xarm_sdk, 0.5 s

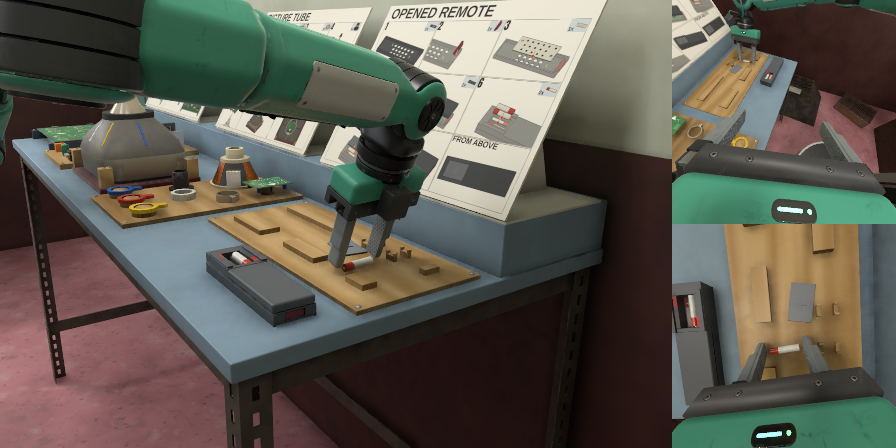R 733 -240 28, -9 33 -94, 97 23 -1, 53. L 412 82 243, 29 -76 -58, -94 -33 -4, 110. Camera 397 -886 292, 41 86 -30, 90 -43 0
right.set_servo_cartesian([733.2, -240.1, 27.8, -179.5, -20.1, 103.1])
right.set_gripper_position(406)
left.set_servo_cartesian([411.6, 81.6, 242.9, -175.9, -54.7, -74.2])
left.set_gripper_position(850)

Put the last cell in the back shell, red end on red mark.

right.set_servo_cartesian([733.3, -239.5, 33.5, -179.5, -20.1, 103.1])
right.set_gripper_position(313)
left.set_servo_cartesian([411.7, 81.5, 242.8, -175.8, -54.7, -74.3])
